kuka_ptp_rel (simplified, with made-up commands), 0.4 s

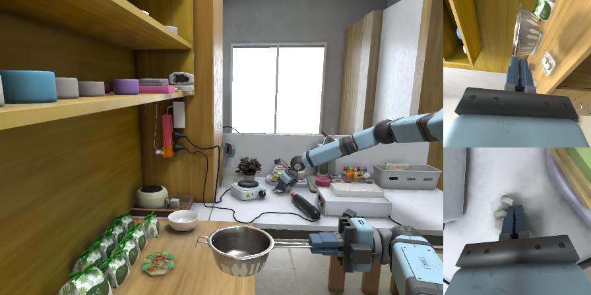R joints 46 74 -72 61 77 -33 -154, 571 -842 17, 47 -27 -84, -51 -86 0, 2. L joints 64 28 -100 124 -29 -105 4, 510 83 215, 100 9 -3, -3 0 -100, 4. Torso joints 267. Camera 596 695 535, 17 -96 -20, -98 -18 0

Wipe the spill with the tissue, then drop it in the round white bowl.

R: PTP_REL {A1 1.50, A2 -2.79, A3 0.74, A4 -3.21, A5 -0.24, A6 -1.40, A7 -1.47}
R: GRIP(0.0)
L: PTP_REL {A1 0.00, A2 0.04, A3 -0.02, A4 0.14, A5 -0.11, A6 -0.15, A7 -0.05}
L: GRIP(0.0)
